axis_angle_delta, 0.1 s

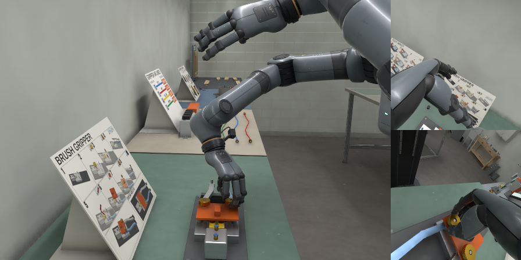R 507 -108 81, 0 -1 -100, -50 87 -1, 21, tips 16 28 123, 25 68 124, 6 65 124, -13 40 64. L 541 3 500, 48 -68 -55, -80 -60 5, 96, tips 17 13 122, 29 -106 123, 6 -107 125, -18 -107 121. Base. Camera 599 853 505, 0 -97 -23, -100 0 0

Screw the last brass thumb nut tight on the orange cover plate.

right position: -0.1 -0.1 -0.1; rotation: 0.00 0.00 -1.00 25.0; gripper: 0.6; thumb: 0.3 1.8 -0.5; index: -0.1 -0.8 -0.2; middle: 0.0 -0.7 -0.2; ring: 0.0 0.0 -0.2
left position: -0.1 0.0 0.1; rotation: 0.41 -0.83 0.37 0.1
base: 0.0 0.0 0.0
